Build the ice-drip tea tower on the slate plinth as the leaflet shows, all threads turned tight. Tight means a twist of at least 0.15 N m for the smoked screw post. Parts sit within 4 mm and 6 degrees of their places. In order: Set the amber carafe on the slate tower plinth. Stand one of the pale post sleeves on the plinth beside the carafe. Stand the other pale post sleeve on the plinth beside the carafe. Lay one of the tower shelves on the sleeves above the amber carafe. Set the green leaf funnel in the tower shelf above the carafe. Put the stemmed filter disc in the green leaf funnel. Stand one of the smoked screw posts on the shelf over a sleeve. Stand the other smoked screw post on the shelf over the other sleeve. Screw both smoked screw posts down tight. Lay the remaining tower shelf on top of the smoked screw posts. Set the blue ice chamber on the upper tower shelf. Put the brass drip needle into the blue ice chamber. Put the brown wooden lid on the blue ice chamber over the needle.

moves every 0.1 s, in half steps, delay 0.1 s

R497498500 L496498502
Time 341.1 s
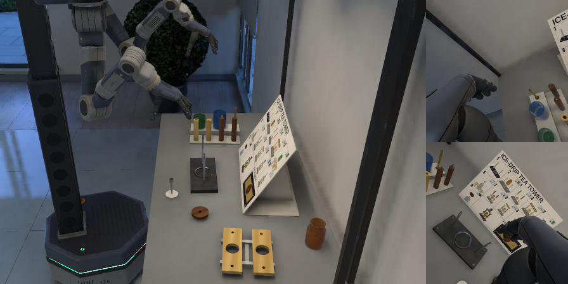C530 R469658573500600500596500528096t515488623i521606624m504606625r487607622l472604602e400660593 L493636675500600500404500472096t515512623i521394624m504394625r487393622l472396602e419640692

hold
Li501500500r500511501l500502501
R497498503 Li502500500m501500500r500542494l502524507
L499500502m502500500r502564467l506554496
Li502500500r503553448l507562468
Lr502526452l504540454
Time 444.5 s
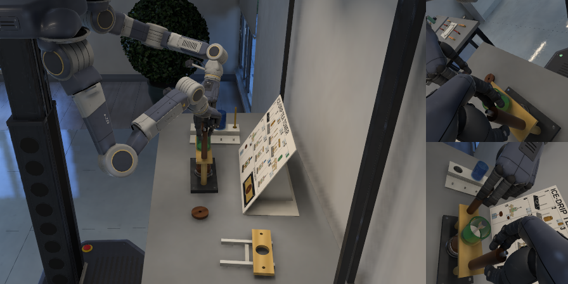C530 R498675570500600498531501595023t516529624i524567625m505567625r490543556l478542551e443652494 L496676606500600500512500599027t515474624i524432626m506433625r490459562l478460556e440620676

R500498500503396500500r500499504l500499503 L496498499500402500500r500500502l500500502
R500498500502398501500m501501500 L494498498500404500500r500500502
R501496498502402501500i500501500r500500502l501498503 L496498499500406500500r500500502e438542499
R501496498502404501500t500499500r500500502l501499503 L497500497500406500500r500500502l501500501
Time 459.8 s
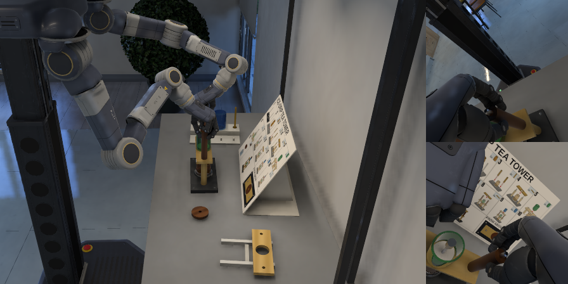C530 R497675571500600500600500495014t515533624i524561625m507562625r490543556l478542551e439656507 L497676606500600499599500517013t516467624i524439625m506438625r490457555l478458551e466611653

R498496496500500500500 Lt499484494i498510496m499509496
hold
Rt501513496i499494498m499493497 Lt499488496i498507498m500506497
R498494496t500504499i500498500m500498499 Lt500497499i499502499m501502499
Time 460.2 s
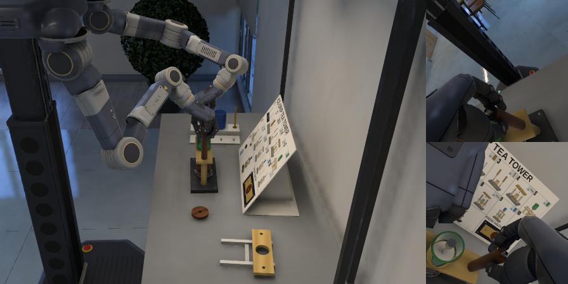C530 R497675571500600500600500495014t516533624i524561625m507562625r490543556l478542551e439656507 L497676606500600500599500517013t516467624i525440625m505438625r490457555l478458551e466611653

R498494496500490500500t500499500i500501500m500501500 L498494496500490500500t500501500i500499500m501499500
R498496496500452500500t500498500i500502500m500502500e484502470 L495496496501454498500t500503500i500498500m500498500e481506528
R498500496499414502500t499497500i500503500m500504500 L495498496501416498500t500504500i500497500m500497500
R497502497500398500500t499496500i500504500m500504500 L496500499500402500500t500504500i500497500m500496500e443528565
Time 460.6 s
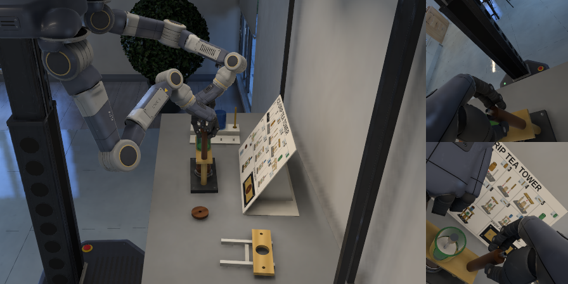C530 R498675571500600499596501528019t516530625i525564625m507565625r490543556l478542551e436656502 L497676606500600501587499549019t516470624i525436625m506436625r490457555l478458551e462613659

R497500500502394501500 L496500502500400500500i500497500m500497500
R498498499502394501500 L497498503500398500500e425532562
R498500499502394501500t500498500r500499502l500500502 L497498500498398499500i499498500r500502504l500502504
R498500499502394501500i499500500r500498506l501498505 L496500499498400499500t500501500l500501503e414528550
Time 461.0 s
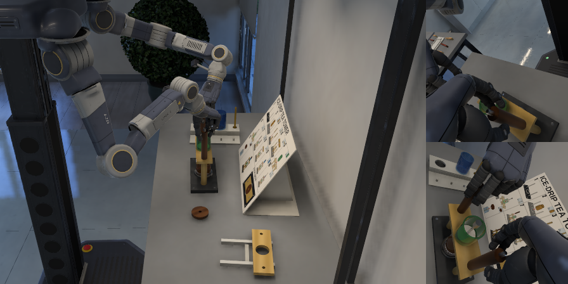C530 R498675571500600498547502588025t515527625i524567625m507567625r490543556l478542551e441651492 L497676606500600501528499596024t516472624i525433625m506433625r490457556l478458551e445620673

R498498499503396500500r500499505l501497505 L496500499500400500500r500502507l501502506
R498498499503398503500r500497505l501498505 L496498499500402500500t499501501l500501503
R500498500503400503500r500498504l500500503 L494498498500404500500r500500503l500500503e430530513
R500496500502402501500l500500502 L496500499500406500500r500500502l500500502e436548494
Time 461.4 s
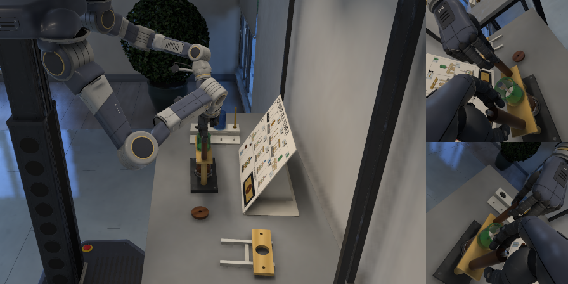C530 R498675570500600499471501596026t515526625i524567625m507568625r490539563l479539557e458639491 L496676606499600501455499590026t515474624i524432625m506433625r490459563l478460556e427625680

R500498500502404501500i500501500l500500502 L497500497498408499500r500500502
R500500500502402501500r500501501 L497500497500406500500r500500502
R499498502500398500500r500501501 L497498497500402500500r500500502l500500501
R497498500500396500500r500501501 L498498499500398500500
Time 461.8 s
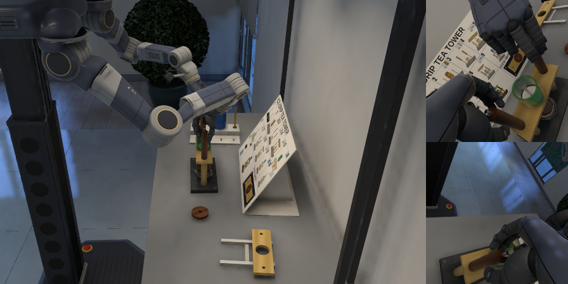C530 R498675571500600500413500550027t515526625i524568625m507568625r490540565l478540559e472627505 L496676606500600499407500538026t515474625i524432625m506433625r490459565l478460558e418639672

R498498499500400500500e538442584 L498500499503400500500r500501501
R500498500500432500500r500500501 L496502499503432500500l501501501
R500498500500474500500 L496502499502472501500
R497500497
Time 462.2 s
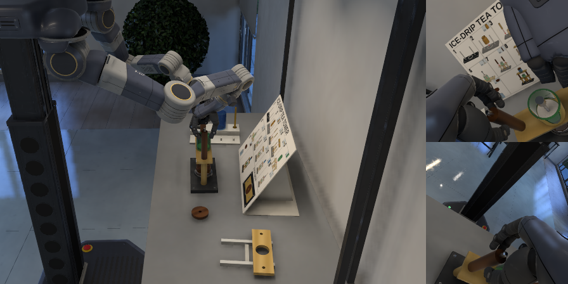C530 R498675571500600500400500502027t515526625i524568625m507568625r490540566l478540559e477619517 L496676606501600499401501489026t515474625i524432625m506433625r490460566l479461559e419649659

hold
hold
hold
R498500499500502500500t500506500i500496500m500495500 L498500499502502501500t500494500i500505500m500504500
R498500499500504500500 L498500499502504501500
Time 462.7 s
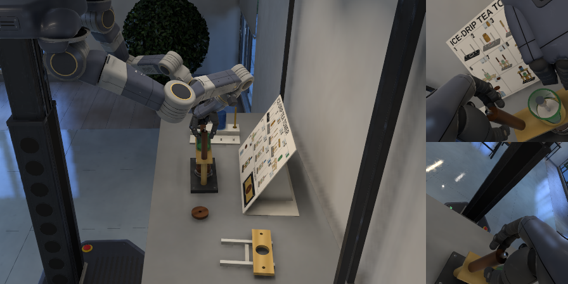C530 R498675571500600500400500502025t515527625i524567625m507567625r490540566l478540559e477619517 L496676606500600500401500489025t515473625i524433625m506433625r490460566l479461559e419649659

R498500499500506500500t500506500i500496500m500495500 L498500499500506500500t500494500i500505500m500504500
R497500497500506500500t500504500i500495500m499499500 L497500500501506498500i500504500m500504500
R497500497500506500500t500501499i501500500m499498499 L497500500501506498500t501493498i499503499m500502499
R498500499501512498500t501510497i499497499m499494498r500500499l501500499 L498500499500514500500t502482494i498508497m500507497r500500498l500500498
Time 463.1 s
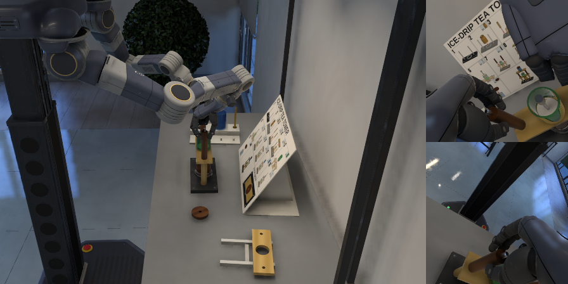C530 R498675571500600500400500507017t515531625i524562625m506564626r490540566l478540559e477620516 L496676606500600500400500493016t515469625i524438626m506437625r490460566l479461559e419649660

R498498499501540498500t502518493i499494497m500490496r500500497l501500497 L498500499500540500500t502475490i498511496m499511495r500500497
R497496497500572500500t501512497i499496499m500493498 L497498500500568500500t502478491m500510496l501500497
R497498497500592500500t501514495i499494498m500492496r500500497e467546426 L499498502500588500500t501477491m500510496r500500497l501499497
R497498497500600500500t502517494i499493498m500490496r500500497l501500498 L499498502500598500500r500500497
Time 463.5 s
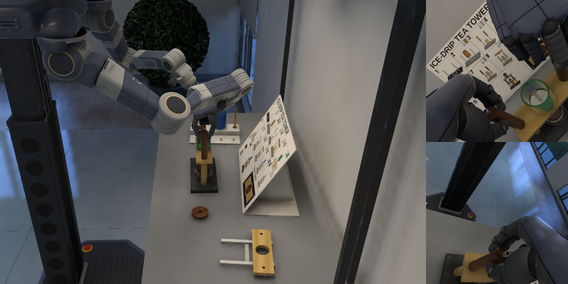C530 R498675571500600500415500552014t515533624i524562625m506563626r490540563l479540557e472627504 L496676606499600501408499539013t516466624i524439625m506437625r490460563l479461556e418640672

R497496497501600498500t502520493i499492497m499489495l501500498 L500498500499598502500l500500498
R497496497501596498500t502523491i498490496m499487494r500500497l500500498e436552439 L500498500497594500500t500479492r500500497l500500498
R497498497500596500500t503525490i498489496m499486494r500500497l500500498 L500498500498594499500l500500498
R496498499500598500500t502524490l500500498 L501498498498596499500t500480493i498509497r500499497l500499498
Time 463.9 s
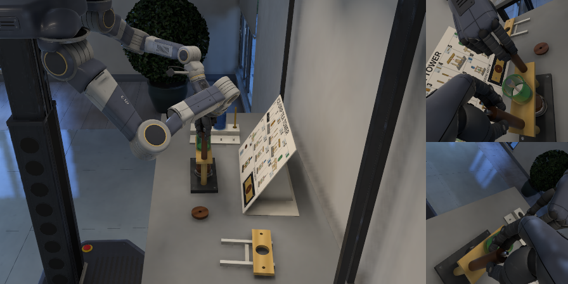C530 R498675571500600499473501596013t515534624i523562624m506563625r490540560l479540554e458639491 L496676606500600501457499590013t516466624i524439625m507437625r490460560l479460554e428624680

R497496500501600498500r500501498l500501498 L501498498497598500500l500499498
R498496499500602500500r500501498l500501498 L501498498497600500500m499509496r500499498
R498496499500604500500t502523491m500487494 L503498497500602500500
R498496499500604500500t502522492i498490497r500501499l500501499 L501498496500602500500t499481493i499508497r499499499l500499499e594468444
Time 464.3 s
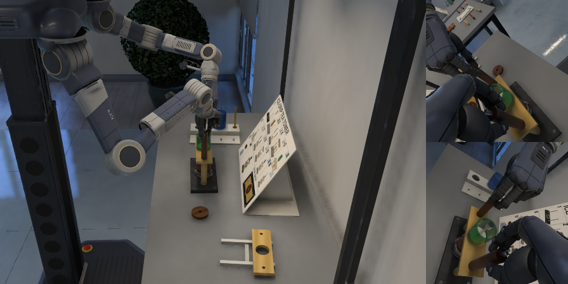C530 R497675571500600500548501588013t515534624i524562624m506563625r490540557l478541552e441651491 L496676607500600500530500595013t516466624i523439625m506437625r490459557l479459552e444620673

R500496500498604499500 L501498496500602500500
R500496500498604499500t502520492i498491497m499488495r500502499l500501499 L500496494500602500500r499499499e583464429
R500496497500606497500t501520492m499489495 L500496494500604500500i498509497r500498499
R500496497500604497500t501519493i499492498e537494551 L500496494500602500500t499480492
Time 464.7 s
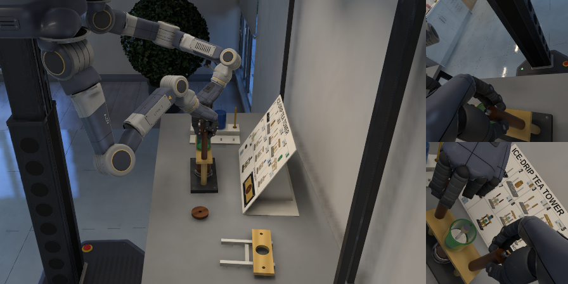C530 R497676571499600500596501527013t515534624i523562625m506563625r490542556l478542551e436656502 L497676607500600500588500547013t517466624i524439625m506437624r490458556l478458551e461613659

R500494497498574499500t501518493r499501499 L498496493500572500500m500510496
R501494496498532499500i499492497 L497496495502530501500t498480492i499510496
Lt496479492i499512496
Ri499494497m500491496 Li498512496
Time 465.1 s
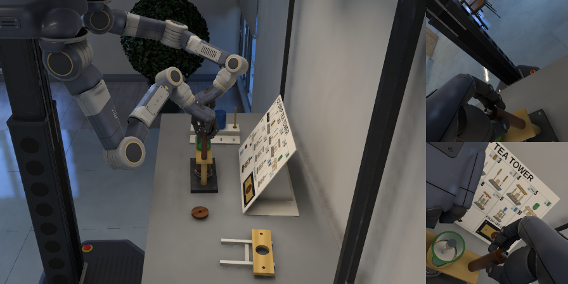C530 R497676571500600500600500494014t515533624i524561624m506563625r490543556l478542551e441655507 L497676606500600500598500518013t518466624i525438625m506438624r490457556l478458551e466611653

L495496496500502500500t495479492
Rt502521492i498492497m499489495
Rt501514496i499495499m499493498 Lt496486495i499507498m500506498
Rt500503499i500499500m500498499 Lt499497499i500502499m500501499
R500494494500486500500t500499500i500501500m501501500 L497494495501488498500t500501500i501499500m500499500
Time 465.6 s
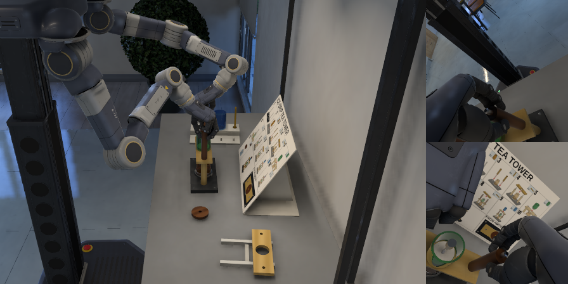C530 R497675571500600500600500494014t515533624i524562625m506563625r490543556l478542551e441655507 L497676606500600500599500517013t518466624i524438625m505438625r490457556l478458551e466611653

R498496493500446500500t500498500i500503500m500503500 L497496497501450498500t500502500i500498500m500497500e479510530
R497500495500410500500t500497500i500504500m500504500 L497498497500414500500t500503500i500496500m500496500
R497500497500396500500i500503500m500504500 L497500500500400500500t500503500i500496500m500496500e439528566
R497500500500394500500i500502500 L496500502500398500500m500499500
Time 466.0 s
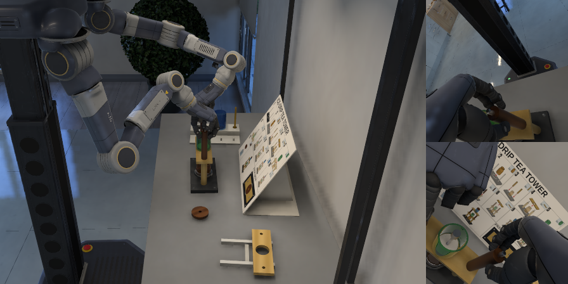C530 R498675570500600499592501539021t515530624i524566625m506566625r490543556l478542551e436656498 L497676606500600500581500558021t517471625i524435625m505435625r490457556l478458551e458615663

R498500499502394501500e537468445 L497500503500396500500i500499500e419532565
R498502499502394501500t500498500r500499502l500499501 L499500502498396499500t500502500m500500501r500501502l500501501
R500500497503394500500r500499504l500498504 L497500500498398499500t499502500m500499500r500500503e411526550
R500498497502396501500t500498500r500497504l501497504 L496498499500400500500t498502500m501499500r500501504l501502505
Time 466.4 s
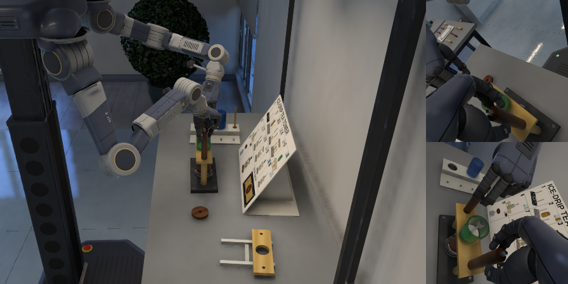C530 R498676570500600498527502596025t515528624i524567625m507568625r490542557l478541552e447647488 L496676606500600500506500600025t517473624i524433625m505434625r490458558l478459552e439622676

R500496497503400503500r500499506l501499505 L496498499500404500500i499500500m501499500r500503504l501501504
R500498500503406503500t500499500r500499503 L496500499500410500500r500503504
R500498500502410501500r500500502l501500502 L496500499500412500500r500502504l500500502
R500498500502412501500r500500502l500500502 L496498499500414500500t499500500r500500502
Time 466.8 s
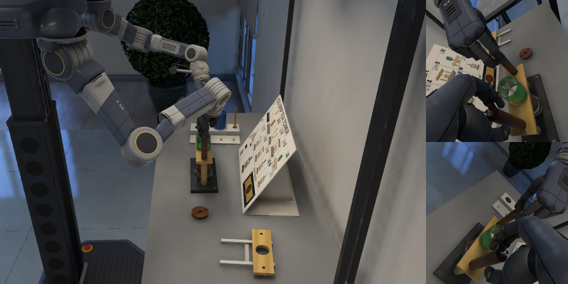C530 R498675570500600499456501590026t515527624i524567625m507568625r490540562l479540557e462636493 L496676606499600501440499580026t516474624i523433625m506433625r490460562l479460556e425626680

R500498500502412501500 L495498496500412500500r500500502l500500502
R498498499502406501500r500500502l500500502 L497498497500408500500r500500502
R498498499500402500500r500500502e551442579 L498498499501402498500l500500502
R499498502500398500500r500500502l501500501 L500500500503398500500
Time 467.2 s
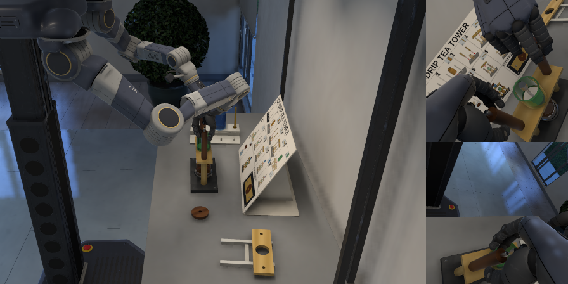C530 R498675571500600500408500539026t515526624i524567625m507568625r490540565l478539559e474624507 L496676606500600499403500523026t515474624i523433625m506433625r490461565l478460558e419640670

R500498500500418500500 L498500499503416500500r500499501
R498498499500458500500 L496502499502456501500
Ll501501501
hold
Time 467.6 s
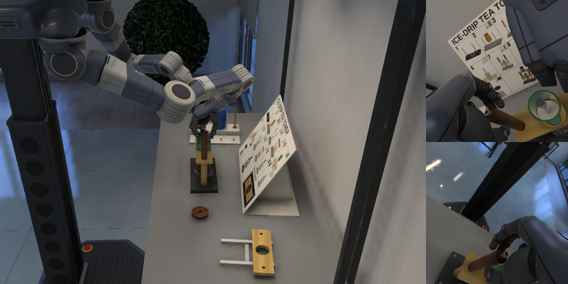C530 R498675571500600500400500502026t515526624i524567625m507568625r490540566l479539559e477619517 L496676606500600499401500484026t515474624i523433625m506433625r490460566l478460559e421648660

L497500500
hold
Rt500503500i499498501m500496500 Lt500496500i500502500m500503500
Rt500505500i499491501m500495500 Lt500495500i500509500m500504500
Rm500495500 Lt500495500m500505500
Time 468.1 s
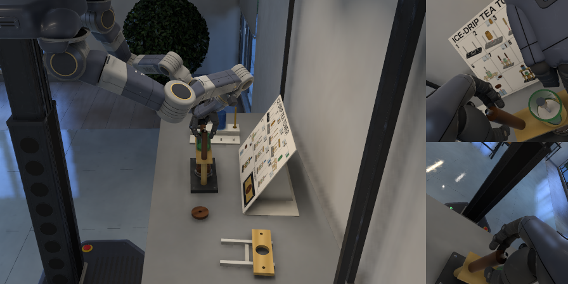C530 R498675571500600500400500502024t515528624i524566625m507566625r490540566l479539559e477619517 L496676606500600499401500484023t515472624i523434625m506434625r490460566l479461560e421648660

Rt500504500m500495500 Lt500495500i500504500m500505500
Rt500504500i500498499m499500500 Lt500495500i500499500m500502500
R498500499t501510497i499492497m499495497r500500499 Lt500495499i499504499m500502499
Rt502521492i498487495m499489495r500500497l500500498 Lt501484495i498511497m499507497r500500498l500500498
